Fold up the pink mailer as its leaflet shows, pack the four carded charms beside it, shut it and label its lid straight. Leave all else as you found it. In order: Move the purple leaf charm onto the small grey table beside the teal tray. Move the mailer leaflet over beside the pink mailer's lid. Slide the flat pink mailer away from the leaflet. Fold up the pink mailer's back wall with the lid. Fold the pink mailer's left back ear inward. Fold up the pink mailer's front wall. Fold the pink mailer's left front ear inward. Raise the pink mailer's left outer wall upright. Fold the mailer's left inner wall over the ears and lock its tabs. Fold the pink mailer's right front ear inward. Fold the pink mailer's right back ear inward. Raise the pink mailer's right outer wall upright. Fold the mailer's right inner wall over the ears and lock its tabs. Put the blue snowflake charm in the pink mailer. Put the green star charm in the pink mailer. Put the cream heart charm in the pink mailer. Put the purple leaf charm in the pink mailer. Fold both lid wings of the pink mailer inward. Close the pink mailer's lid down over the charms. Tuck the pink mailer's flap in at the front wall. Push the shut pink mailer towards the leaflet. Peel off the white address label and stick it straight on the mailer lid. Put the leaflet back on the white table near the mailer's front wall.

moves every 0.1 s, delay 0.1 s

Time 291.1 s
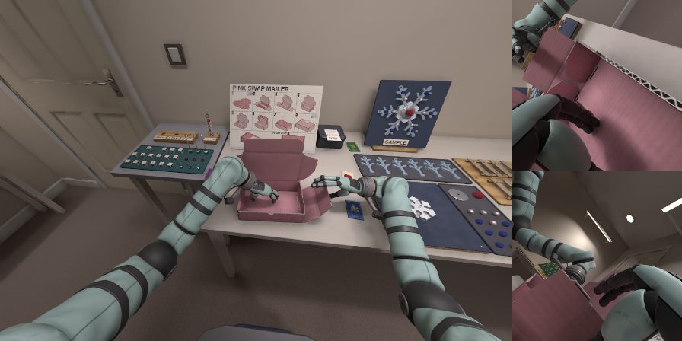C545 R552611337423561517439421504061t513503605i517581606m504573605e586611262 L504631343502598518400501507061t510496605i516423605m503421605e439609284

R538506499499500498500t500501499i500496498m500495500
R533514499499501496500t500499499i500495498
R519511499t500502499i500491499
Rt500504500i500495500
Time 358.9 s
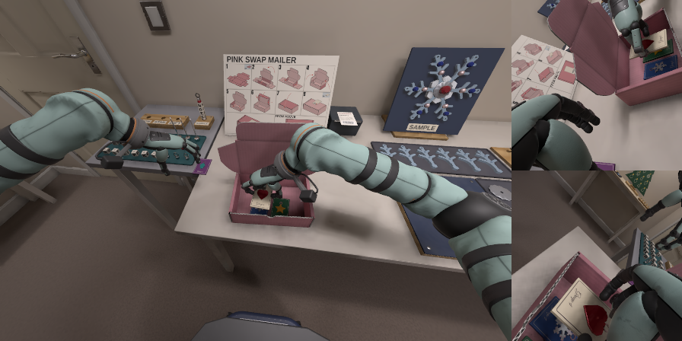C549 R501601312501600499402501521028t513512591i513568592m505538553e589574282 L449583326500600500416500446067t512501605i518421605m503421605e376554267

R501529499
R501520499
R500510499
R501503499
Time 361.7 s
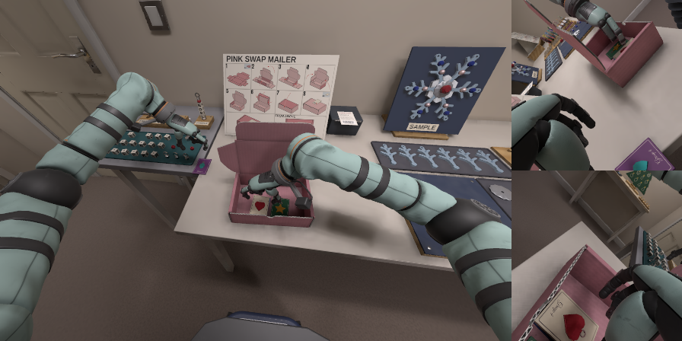C549 R502600312500600500402500522040t513504598i512576598m505536562e590573281 L447598355501600499401501514038t513496600i513427598m505463563e404566293

R526464497500499500500 L500528499t500499499i500501500
R535470496e526485489 L500508498t500504496i500494500m500500501
R542475496
R541481496 L501498498
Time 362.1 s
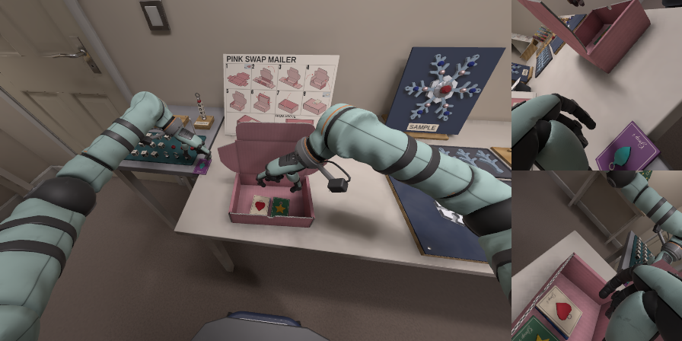C549 R513588311500600500402500521040t513503598i512576598m505536562e598566279 L447606356500600500401500514038t513496598i513426598m505463562e405570292

R526490497
hold
hold
hold
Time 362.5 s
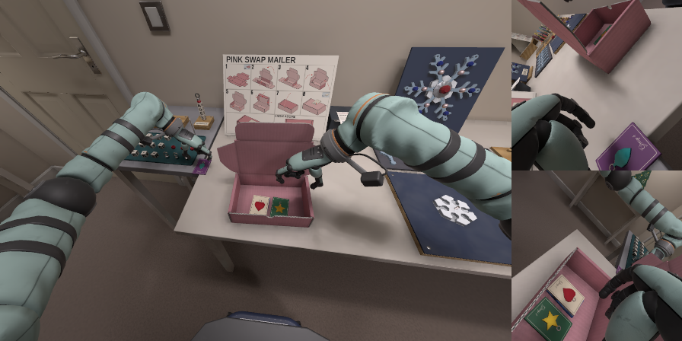C549 R522584310500600500402500521040t513503598i512576598m505536562e606563274 L447606356500600500401500514040t513497597i513425598m505463563e405570292

hold
R501498499
L501498499
L501498499
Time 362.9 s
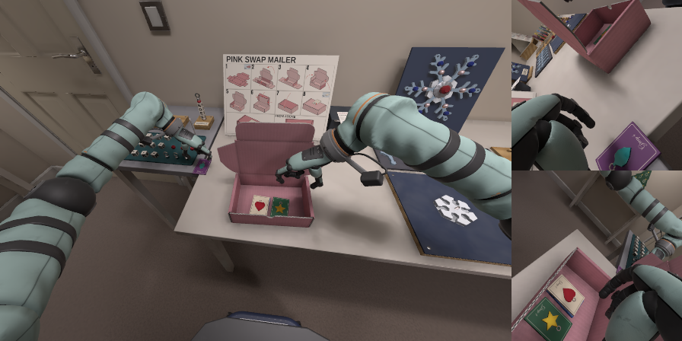C549 R522584310500600500402500521040t513503598i512576598m505536562e606563274 L447606356500600500401500514040t513497597i513425598m505463563e405570292

hold
hold
R523495497500503500500 L500506498t500499499i500501499
R545492496500505500500 L500515497t500496500i500504500m500500499
R554492495500505500500 L501517496500499500500t500499500i500501500m500501500
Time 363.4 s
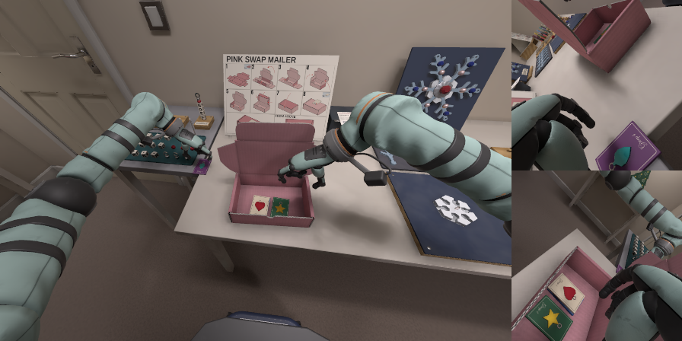C549 R526583310500600500403500523040t513503598i512576598m505536562e609562272 L448608355500600500401500514040t513497597i513425598m505463563e405571292

R554492495500505500500 L501516497t500500499i500500499
R553491496500505500500 L500513498t500501499
R550491496500505499500e521491467 L500510498
R531495497 L499505498m500499500
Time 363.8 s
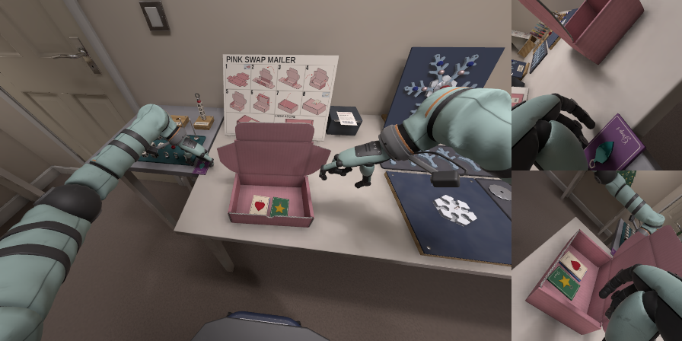C549 R549580309499600500405499530040t513503598i512576598m505536562e623557256 L447615355500600500401500513037t513495596i513427597m505464563e405575291

R510498499 Lt499501500
hold
Lt498502500
hold
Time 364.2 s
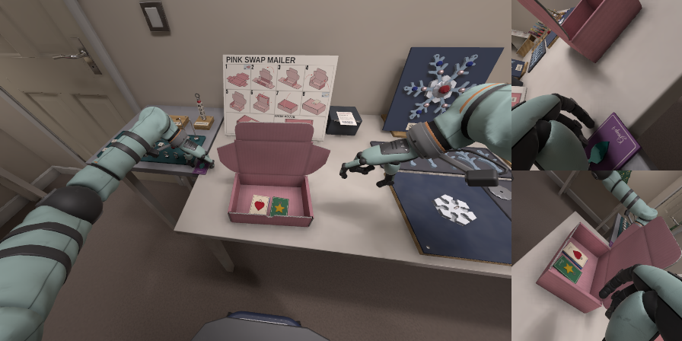C549 R557579309500600500405500533040t513503598i512576598m505536562e625556251 L447616355500600500401500513037t514494595i513426596m505463563e405575291

hold
L499501500t499497496i500506495
L499502500t499496495
Lt499496496
L500500499t499495498i500504499
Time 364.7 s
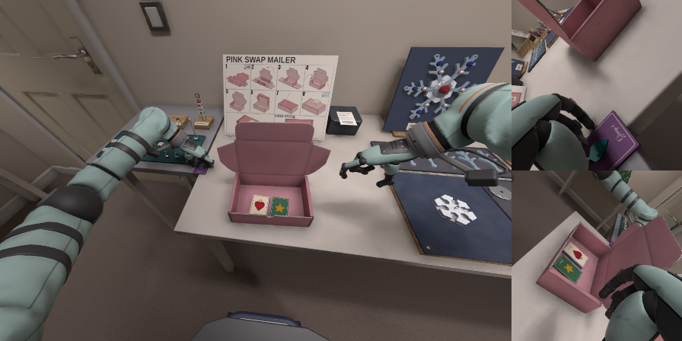C549 R557579309500600500405500533040t513503598i512576598m505536562e625556251 L447617355500600500401500513033t514492593i513431593m505463563e405576291

Lt499495499i500505500
L500500499t499496500i500501500
L500500499t499498500i500502499m500500499
Lt500497500i501504499m500500497
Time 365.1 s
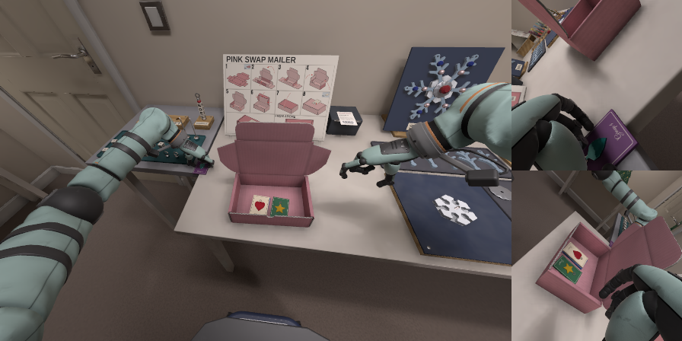C549 R557579308500600500405500533040t513503598i512576598m505536562e626556251 L447617355500600500401500513029t514489591i513433592m505463563e406576291

hold
Lm500500497
L500498499m500500497
L500496499
L500493499i500504499m500500498
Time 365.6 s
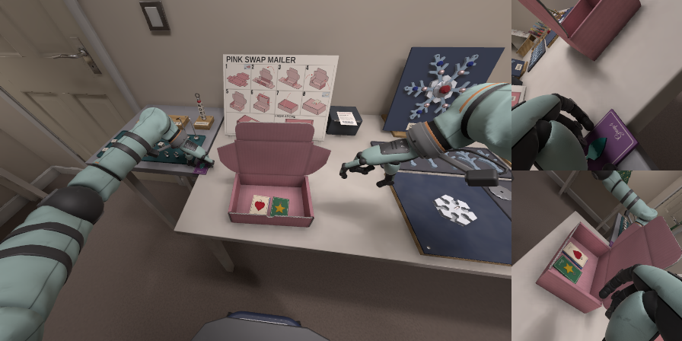C549 R557579308500600500405500533040t513503598i512576598m505536562e626556250 L447617355500600500401500513029t514489591i513433591m505463559e406576291

L500490498t500494499i500506499m500500498
L500489498
L500489498t500493499i501507499m500500498
L500488499
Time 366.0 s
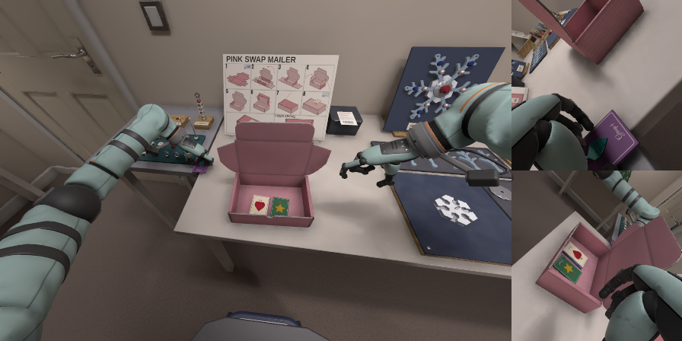C549 R557579308500600500405500533040t513503598i512576598m505536562e626555250 L447614355500600500401500513028t514489591i513433591m505463556e405574291

L499487499t500493498i501508498m500500498
L500485499
L500481499
L500477498m500499498
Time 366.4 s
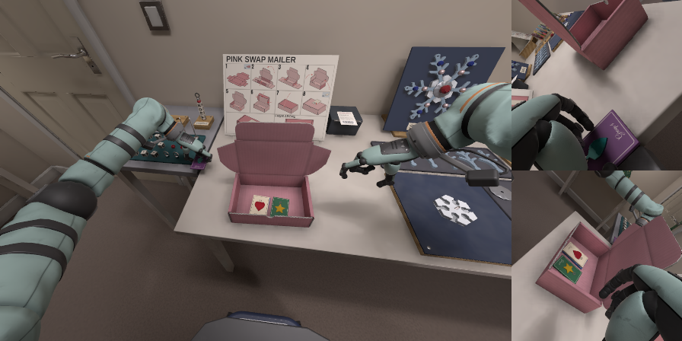C549 R557579308500600500405500533040t513503598i512576598m505536562e626555250 L447609355500600500401500513028t514488591i513432592m505463554e404572291

L500476498
L500484499
L500494499
hold
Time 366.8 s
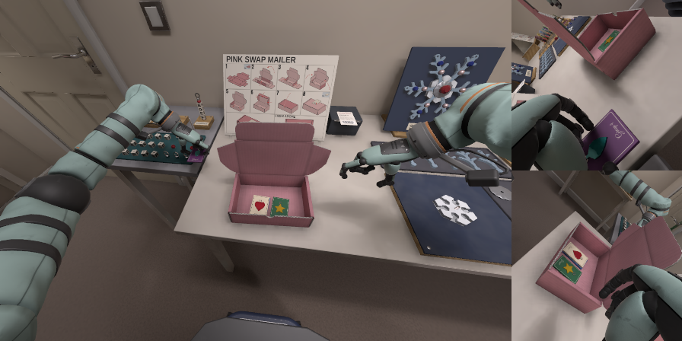C549 R557579308500600500405500533040t513503598i512576598m505536562e626556250 L447601355500600500401500513028t514488591i513432592m505462553e403568292

hold
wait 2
L499499499
hold
hold
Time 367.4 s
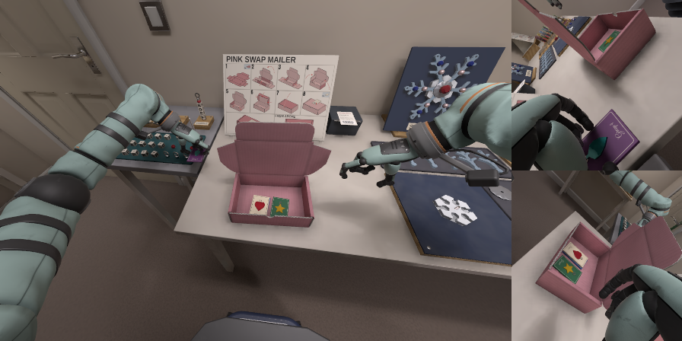C549 R557579308500600500405500533040t513503598i512576598m505536562e626555250 L447601355500600500401500513028t514488591i513432592m505462552e403568292

hold
L499477493
L498459485500499500500
L495467469500498500500
L493485453500497500500t498494498
